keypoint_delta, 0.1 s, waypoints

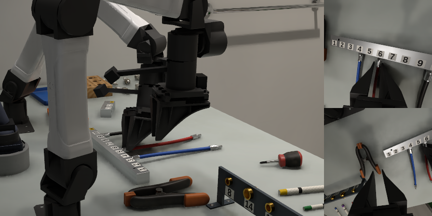R -3 358 983, -2 100 -1, -30 0 95, 21. L -71 454 1156, -8 92 -38, -47 30 83, 19. Camera 1278, 1 30 95, 100 -2 0

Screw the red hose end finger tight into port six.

R500500501501500494497500503 L521493462456495572458523570
